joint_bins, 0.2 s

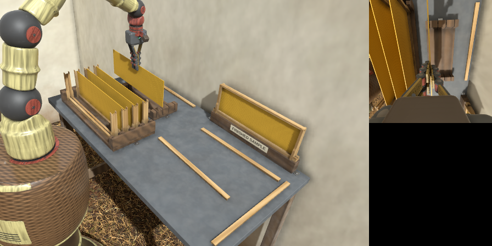R joints 17 15 33 70 0 61 -70, 645 -189 233, 0 0 -100, 80 -60 0, 2. Torso joints 261. Base. Camera -699 -638 895, 81 11 -58, 19 -98 8

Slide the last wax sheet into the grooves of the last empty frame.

126 116 121 131 128 144 130 0 128 128 128 128
